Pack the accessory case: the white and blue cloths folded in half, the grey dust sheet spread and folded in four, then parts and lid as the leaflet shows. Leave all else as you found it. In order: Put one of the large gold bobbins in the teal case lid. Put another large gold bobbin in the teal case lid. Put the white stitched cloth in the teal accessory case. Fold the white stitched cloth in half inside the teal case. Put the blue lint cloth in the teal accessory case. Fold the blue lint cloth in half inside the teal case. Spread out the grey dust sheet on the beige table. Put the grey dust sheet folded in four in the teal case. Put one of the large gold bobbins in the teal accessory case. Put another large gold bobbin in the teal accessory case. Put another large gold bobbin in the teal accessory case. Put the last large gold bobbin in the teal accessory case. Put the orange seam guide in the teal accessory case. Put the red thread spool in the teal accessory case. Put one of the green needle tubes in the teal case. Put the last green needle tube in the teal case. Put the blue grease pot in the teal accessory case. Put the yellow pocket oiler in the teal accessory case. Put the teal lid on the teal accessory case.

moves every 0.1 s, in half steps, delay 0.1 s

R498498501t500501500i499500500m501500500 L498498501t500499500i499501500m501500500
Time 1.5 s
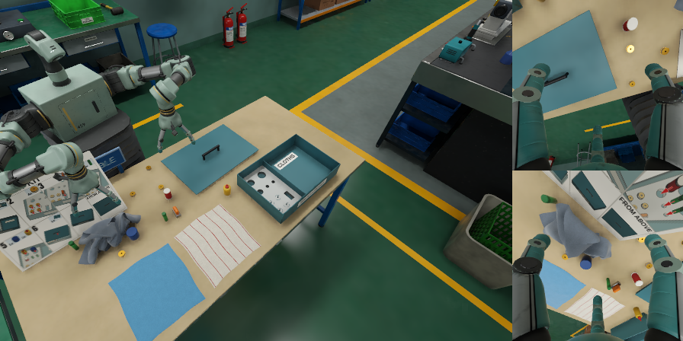C550 R362717386500600500558500581142t500418647i571541647m429541647e298674362 L422706460500600500442500419142t500582647i571459647m429459647e425658529

Rt500509500i492496500m508496500 Lt500491500i492505500m508505500
R498496501t500512500i490494500m510494500 L497498502t500488500i490506500m510506500
R498490501t500511500i491494500m509494500 L492500498500496500500t500489500i490505500m510506500
R497482502t500507499i491495499m509495499 L485502495500490500500t500492500i491505500m509505500
R496472500t500506500i491495500m509495500 L474506488500482500500t500494500i490505500m510506500
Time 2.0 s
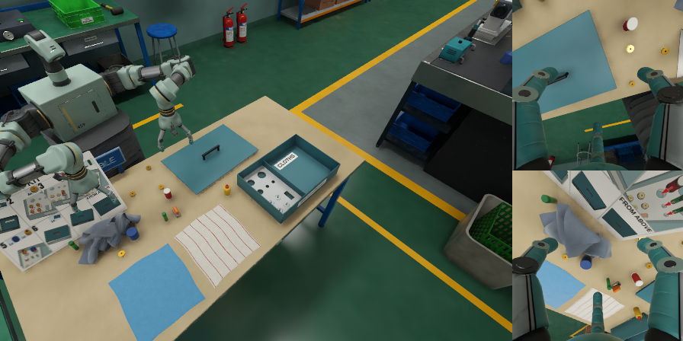C550 R362716386500600500558500581124t500430647i561535647m439535647e298674362 L422706459500600500442500418124t500570647i561465647m439465647e425658529

R494462499t500505500i491495500m509495500 L466510484500476500500t500495500i491506500m510505500
R495454496t500506500i490494500m510494500 L458514479500472500500t500495500i491506500m509505500
R494452494t500507500i490494500m510494500 L456514476500470500500t500493500i490506500m510506500
R494450494t500508500i490494500m510494500 L453514475500468500500t500492500i490505500m510506500
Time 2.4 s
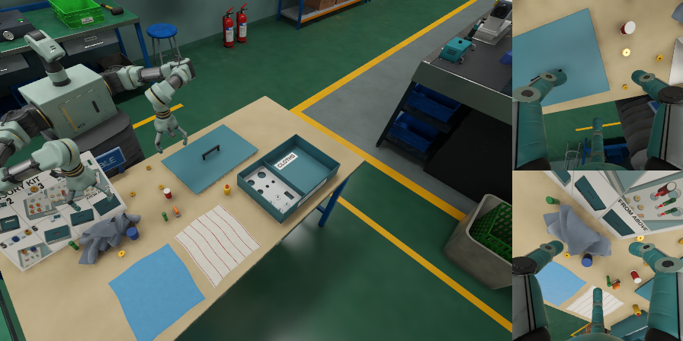C550 R361711386500600500558500581102t500438647i549529647m451529647e297671363 L417708457500600500453500412102t500563647i550472647m451471647e425660526

R492450495t500508500i490494500m510494500 L453514475500468500500t500492500i490505500m510506500
R493448497t500508500i490494500m510494500 L454514477500468500500t500492500i490506500m510506500
R493448497t500508500i490494500m510494500 L453516478500468500500t500492500i490506500m510506500
R493448497t500509500i495497500m505497500 L454516477500468500500t500491500i490506500m509506500
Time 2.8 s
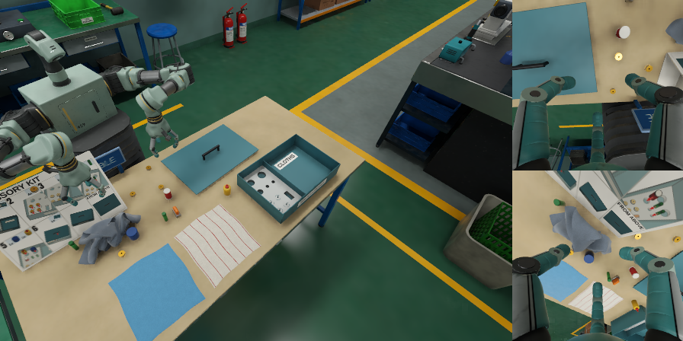C550 R360703385500600500558500581076t500448647i537521647m463521647e296665364 L410710452500600501470501405076t500552647i537478647m463478647e425663520

R495448496t500512500i495497500m505497500 L453516475499468498500t500489500i495503500m505503500
R495448496t500512500i496498500m504498500 L453514475497468499500t500488500i496502500m504502500
R495448496t500501499i497498499m503498499 L452514476498468501500i499501500m501501500
R493450497t500508498i487492496m513492496 L454514477498468501500t500492498i488507496m512507496
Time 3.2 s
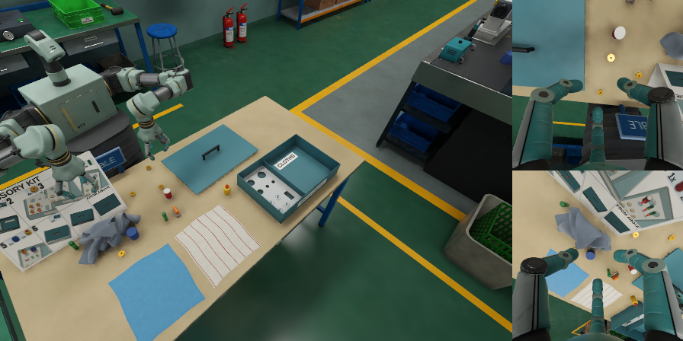C550 R360695383500600500558500581056t500461647i530517647m470517647e296659365 L402713448500600500488500401055t500539647i529483647m471484647e424666514

R493448497t500505500i499500500m501500500 L454516477500468500500t500496500i499500500m501500500
R493448497t500509499i492495498m508495498 L453514475500468500500t500492498i492505497m508504497
R493448497t500501501i505503502m495503502 L453514475500468500500t500499500i505497501m495497501
R493450497i505503501m495503501 L453514475500468500500e487530454
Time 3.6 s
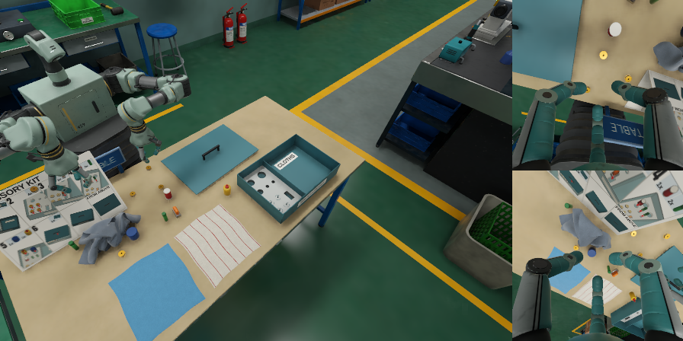C550 R359687382500600500558500581042t500468646i524514645m476514645e295653367 L394716444500600500507500400040t500531646i523486646m477487646e423669507

R493452497500498500500t500498501 L454516477500468500500t500503501
R493458497500496500500 L454516477500468500500
R491464501500490500500 L455516479500468500500
R490472504500486500500 L458518479498468501500
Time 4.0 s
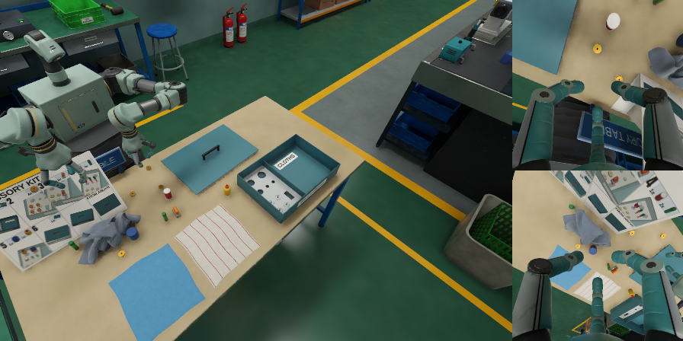C550 R358679381500600500557500582049t500467647i528516646m472516646e294647369 L387719440500600500525500403047t500532646i527484646m473484646e420674499

R487480506499480498500 L462524481498470501500
R488486508500478500500 L468530483498474501500
R487488506498476501500 L476538485498476501500
R487488506498474501500 L481542486498478501500
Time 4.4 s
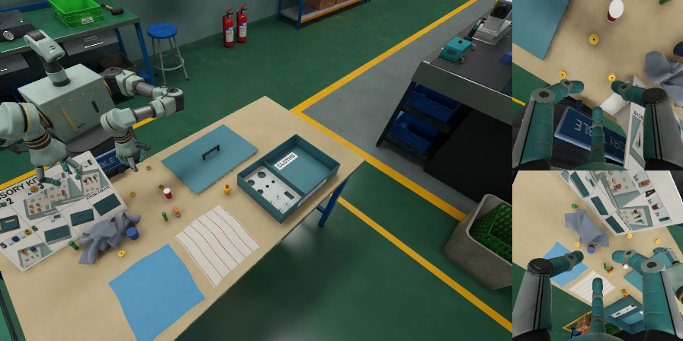C550 R356676382500600500549499587050t500467647i529517647m471517647e292644370 L380723436500600500542500409048t500532646i528484646m473484646e418678493

R485488507500474500500 L485546488498480504500
R487490509500474500500 L486548490498480504500
R487490509500476500500 L486548490498480504500
R488490508500476500500 L485548488498480501500
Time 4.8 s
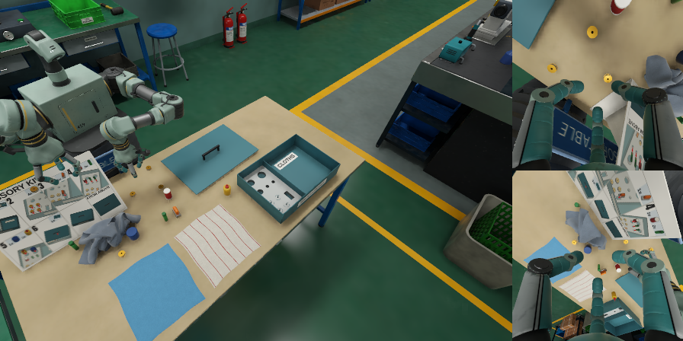C550 R354674382500600500536500593050t500467647i529517647m471517647e290643371 L377731433498600499553500415048t500532646i528484646m473484646e416686491

R487488506500476500500 L485546488498480501500
R487488506500476500500 L485546488497480502500
R485488507499476498500 L486546490497480502500
R488490508500478500500 L487542491497484502500
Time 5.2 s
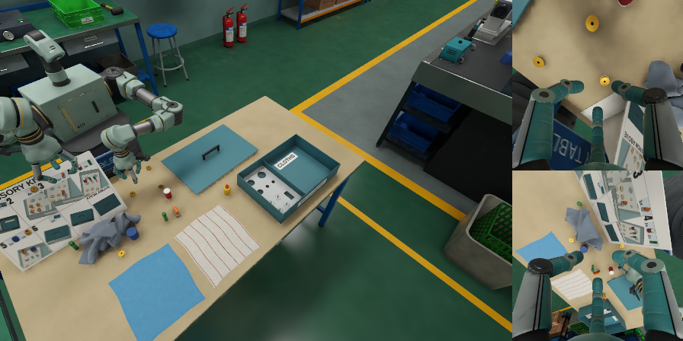C550 R352673383500600500522500598050t500467647i529517647m471517647e288641371 L375739431497600498563500422048t500532646i528484646m473484646e415693489

R490492506500482500500 L488534493498486501500
R494494506500488500500 L492522495
R496496505 L494512499500494500500
R498496504 L498504501e497514499
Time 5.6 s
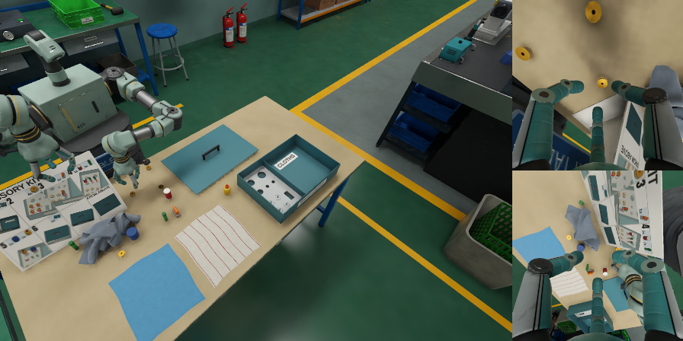C550 R350672383500600500511500599050t500467647i529517647m471517647e287640371 L373746429496600497569500428048t500532646i528484646m473484646e413699488

hold
hold
hold
hold
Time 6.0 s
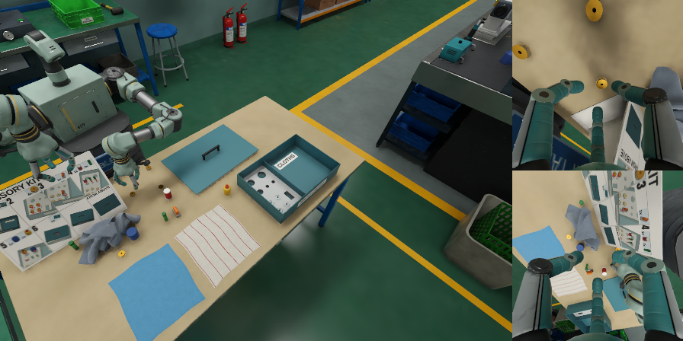C550 R350671383500600500510500599050t500467647i529517647m471517647e286640371 L373747429496600497570500429048t500532646i528484646m473484646e413701488

hold
L499496503
R497496507 L499494506
R498494508
hold
R499496506
hold
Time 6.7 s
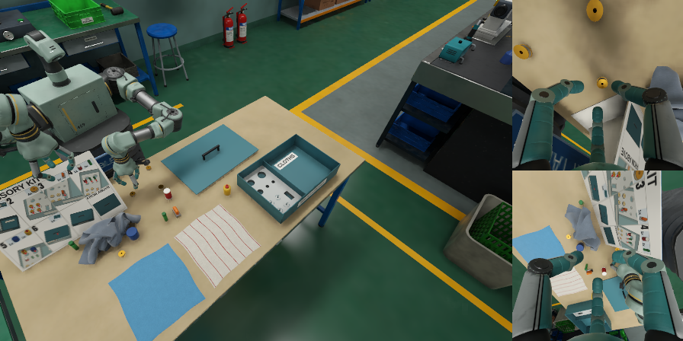C550 R350671384500600500510500599050t500467647i529517647m471517647e286640371 L372746429497600497570500429048t500532646i528484646m473484646e413700488

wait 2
L498498501500502500500
L498500501500508500500
L498502501500516500500
L498506501499526498500
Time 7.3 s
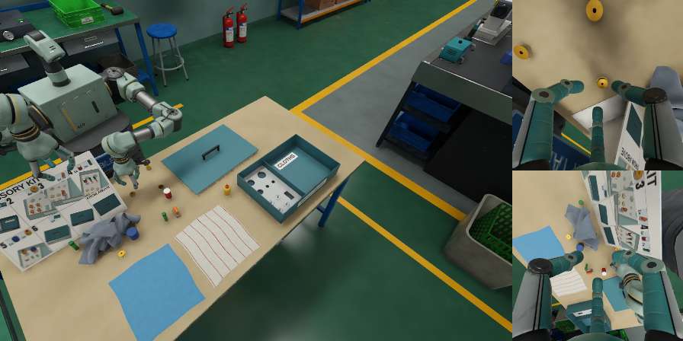C550 R350671384500600500510500599050t500467647i529517647m471517647e286640371 L372746429496600497569500428048t500532646i528484646m473484646e413700488

L499508498499534498500
L499512498499540498500
L498512497499542498500
L497512499499542498500
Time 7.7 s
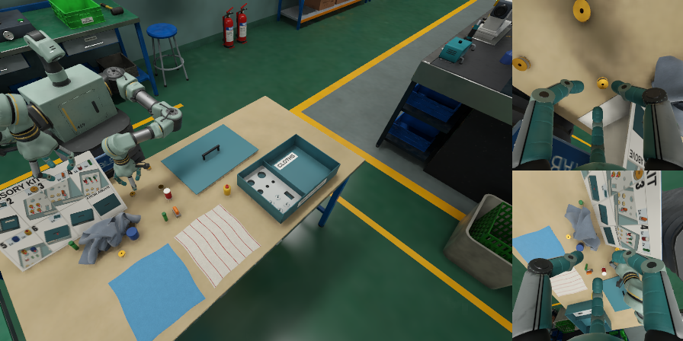C550 R350671384500600500510500599050t500467647i529517647m471517647e286640371 L372748429497600497556500417048t500532646i528484646m473484646e413699488

L496512498499542498500
L498512497499536498500
L495516496499530498500
L494520494499520498500
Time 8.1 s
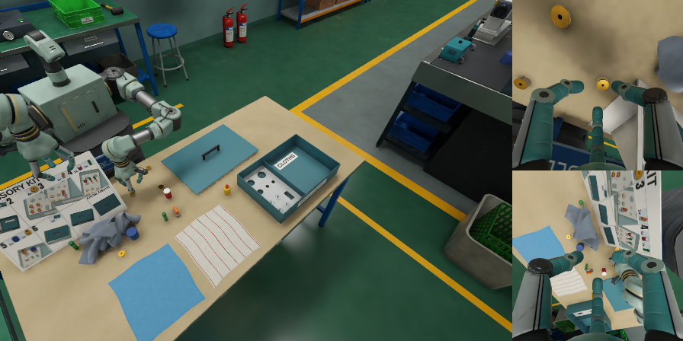C550 R350671384500600500510500599050t500467647i529517647m471517647e286640371 L372751428497600498534499406048t500532646i528484646m473484646e413698487

L491524494499512498500
L491528494
L491528494
L493526497
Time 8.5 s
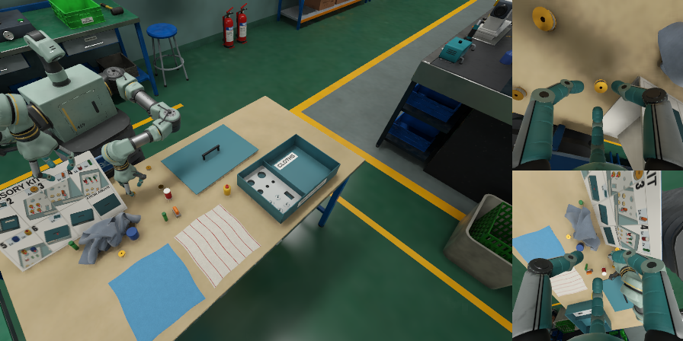C550 R350671384500600500510500599050t500467647i529517647m471517647e286640371 L371755426498600498525498403048t500532646i528484646m473484646e411700486

L494524499
L496522500
L498520501
L498516501
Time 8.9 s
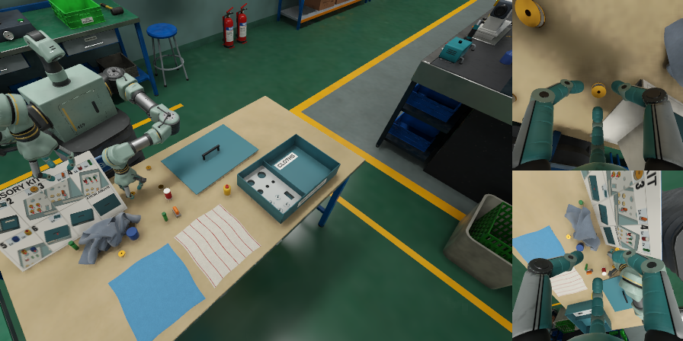C550 R350671384500600500510500599050t500467647i529517647m471517647e286640371 L370759426498600498525498403048t500532646i528484646m473484646e410703485

L499512503
hold
L499502503
hold
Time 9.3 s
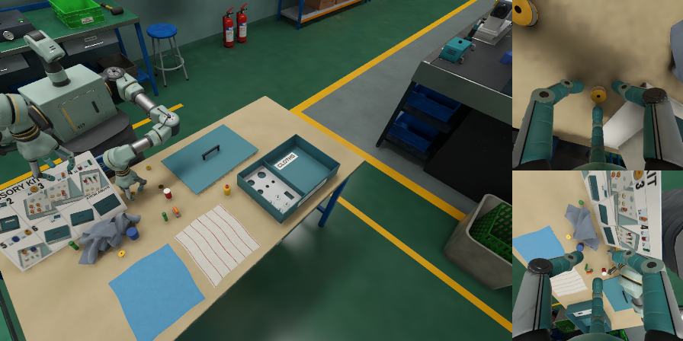C550 R350671384500600500510500599050t500467647i529517647m471517647e286640371 L370762425498600498525498403048t500532646i528484646m473484646e410705485

hold
L499500503t500499500m501500500
Lt500496499i495503499m505503499
L499502503t500497500i498501500m502501500
L499502503t500498500i498501500m502501500
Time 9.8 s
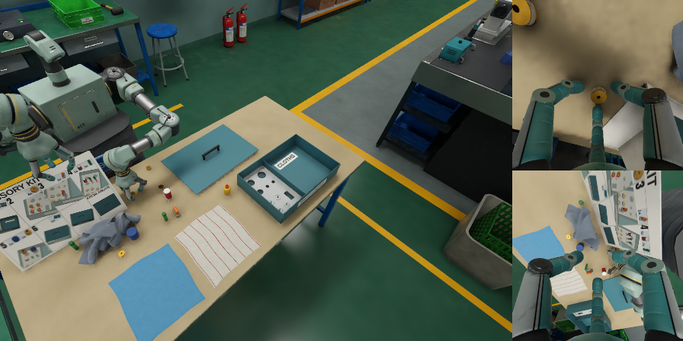C550 R350671384500600500510500599050t500467647i529517647m471517647e286640371 L370763425498600498525498403043t500530646i526485646m475485646e410705485

Lt500495499i495503499m505503499
Lt500499500i499501500m501501500
Lt500496499i495503499m505503499
Lt500502501i502499501m498499501
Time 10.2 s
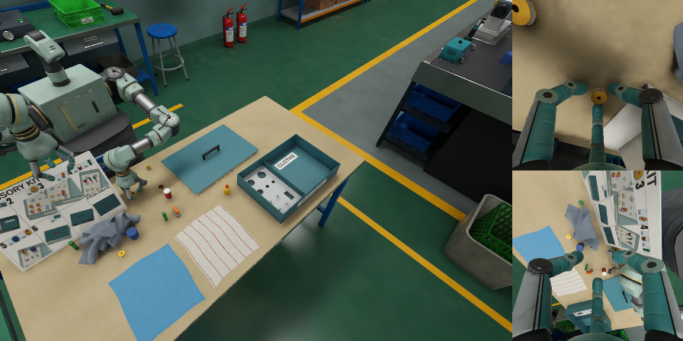C550 R350671384500600500510500599050t500467647i529517647m471517647e286640371 L370763426498600498525498403034t500526646i522487645m479488645e410705485

Li502499502
Lt500502501i503498502
Lt500496500i498501501m503502500
Lt500495500m504502500
Lt500495500i497502501m504502500
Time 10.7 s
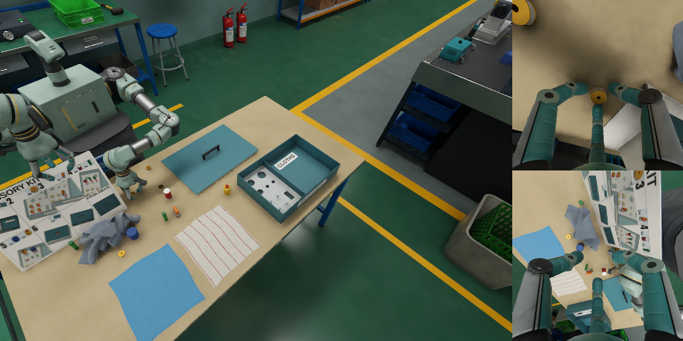C550 R350671384500600500510500599050t500467647i529517647m471517647e286640371 L370763425498600498525498403035t500525646i522487646m478487646e410705485

Lt500495500i497502500m504502500
Lt500495500i497502500m504502500
Lt500495500i496502500m504502500
Lt500495500m504502500
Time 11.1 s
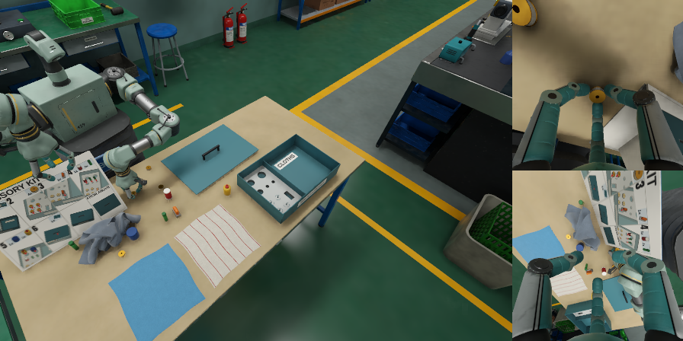C550 R350671384500600500510500599050t500467647i529517647m471517647e287640371 L370763426498600498525498403024t500519647i518489646m483490646e410705485

Lt500499500i501499501m501501500
Lt500497499i497502499m504503498
Lt500494497i493504497m508505496
Lt500491496i489506495m511507494
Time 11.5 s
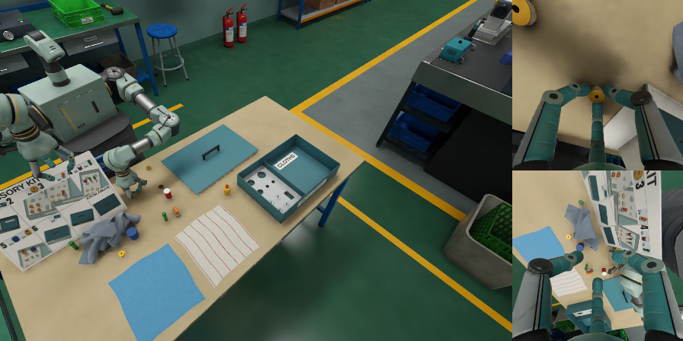C550 R350671384500600500510500599050t500467647i529517647m471517647e286640371 L370763425498600498525498403022t500517647i518490646m484490647e410705485

Lt500492496m510506495
hold
hold
Li491505496
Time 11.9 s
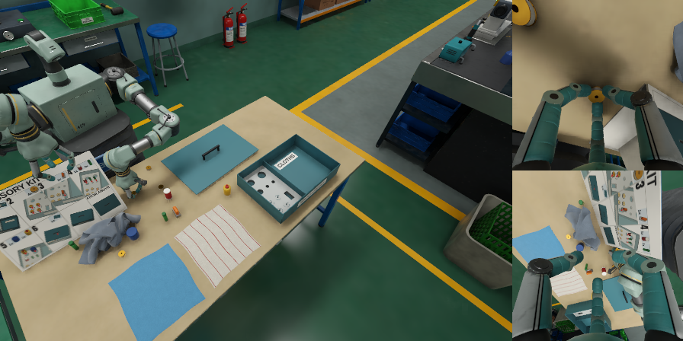C550 R350671384500600500510500599050t500467647i529517647m471517647e286640371 L370763426498600498525498403020t500516646i517490646m485491646e410705485

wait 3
L499498503
L500494504
L500488504
L504480507
L505474508e505492504
L508466512
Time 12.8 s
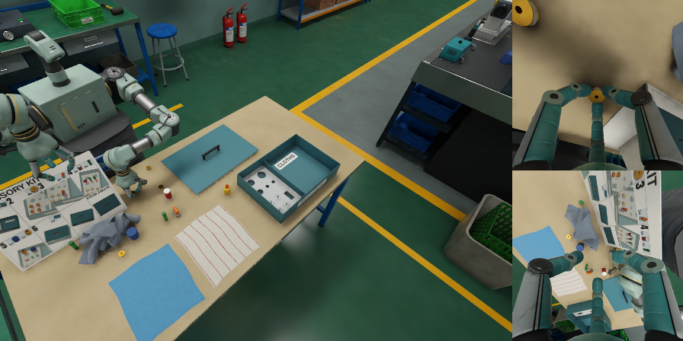C550 R350671384500600500510500599050t500467647i529517647m471517647e286640371 L370762426498600498525498403020t500516646i517490646m485491646e410704486

L511460514
L516452518
L523448525
L534448531
